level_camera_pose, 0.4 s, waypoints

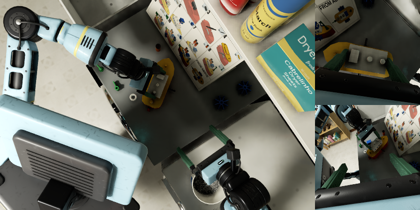R 115 752 -45, -51 60 62, 83 16 53, 110. L -2 974 160, 54 81 -22, -37 0 -93, 95. Base. Camera 1069, 0 100 8, 100 0 0
R529688239449560562583516553110 L499743290554581478463500407095 B500500500

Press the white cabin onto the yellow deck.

L499746290554581478463500407084
